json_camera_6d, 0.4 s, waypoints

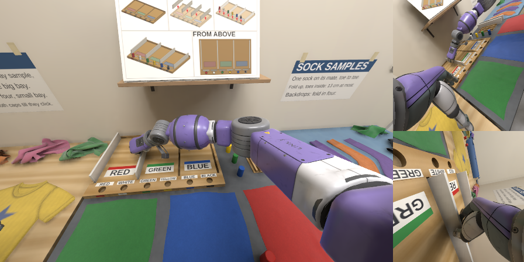R -252 92 625, -16 29 94, -96 17 -22, 2, tips 14 37 124, 22 56 125, 5 53 125, -11 49 119. L -407 212 204, 0 81 59, -38 55 -75, 96, tips 15 12 123, 21 -106 124, 4 -106 125, -13 -107 122. Base. Head -28 36. Camera 494, 0 -81 -59
{"right": {"position": [-0.252, 0.092, 0.625], "rotation": [0.219, 0.944, -0.248, -0.962, 0.167, -0.215], "gripper": 0.002, "thumb": [0.014, 0.037, 0.124], "index": [0.022, 0.056, 0.125], "middle": [0.005, 0.053, 0.125], "ring": [-0.011, 0.049, 0.119]}, "left": {"position": [-0.407, 0.212, 0.204], "rotation": [0.926, 0.223, -0.305, -0.378, 0.547, -0.747], "gripper": 0.096, "thumb": [0.015, 0.012, 0.123], "index": [0.021, -0.106, 0.124], "middle": [0.004, -0.106, 0.125], "ring": [-0.013, -0.107, 0.122]}, "base": [0.000, 0.000, 0.000], "head": [-0.488, 0.630]}

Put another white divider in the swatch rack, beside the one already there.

{"right": {"position": [-0.252, 0.096, 0.629], "rotation": [0.220, 0.943, -0.248, -0.962, 0.168, -0.214], "gripper": 0.000, "thumb": [0.010, 0.067, 0.109], "index": [0.020, 0.039, 0.117], "middle": [0.005, 0.044, 0.120], "ring": [-0.011, 0.044, 0.117]}, "left": {"position": [-0.407, 0.212, 0.204], "rotation": [0.926, 0.223, -0.305, -0.378, 0.547, -0.747], "gripper": 0.096, "thumb": [0.015, 0.012, 0.123], "index": [0.021, -0.106, 0.124], "middle": [0.004, -0.106, 0.125], "ring": [-0.013, -0.107, 0.122]}, "base": [0.000, 0.000, 0.000], "head": [-0.487, 0.629]}
